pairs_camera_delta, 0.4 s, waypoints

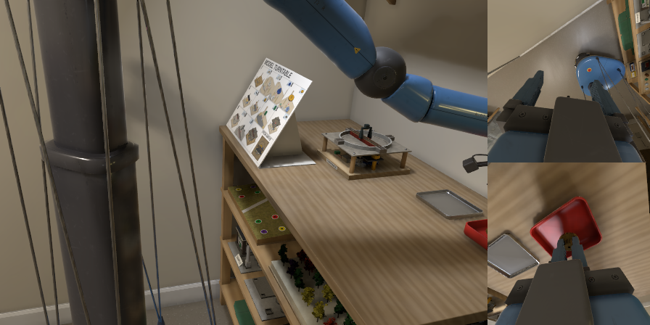R 559 137 904, -2 92 39, -8 39 -92, 15. L -493 -170 1360, -4 92 39, 91 19 -36, 94. Base. Camera 1367, 4 -92 -39

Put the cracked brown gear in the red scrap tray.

R: position x=+3 y=+19 z=+9 rotation rx=+0.0 ry=+0.7 rz=-1.5 grip=-15 | L: position x=+0 y=+0 z=+0 | base forward=+0 left=+0 turn_left=+0.0
